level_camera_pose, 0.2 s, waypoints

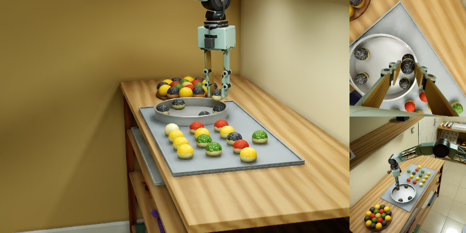R 149 519 2130, 2 100 0, 83 -2 -56, 45. Base. Camera 630, -1 28 96, 100 2 0
R537630782502600500583498444045 B500500500

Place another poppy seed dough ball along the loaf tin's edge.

R533630794501600500583499444044
